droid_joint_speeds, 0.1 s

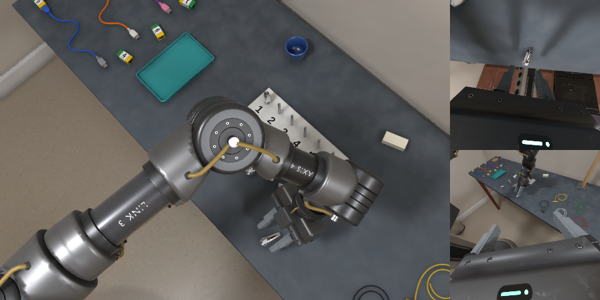R joints 82 34 -52 108 -65 20 -102, 497 -35 322, -4 86 -50, 100 8 5, 110. L joints 101 45 -137 78 -79 50 -41, 411 430 47, -56 -31 -77, 49 -87 0, 42. Torso joints 660. Camera 444 253 1038, -13 34 -93, 99 5 -12

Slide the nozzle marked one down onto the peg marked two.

[0.01, 0.00, 0.00, -0.01, -0.01, 0.01, 0.01, 0.00, -0.07, 0.02, -0.03, 0.08, 0.19, -0.05, 0.14, 0.62, -0.007]
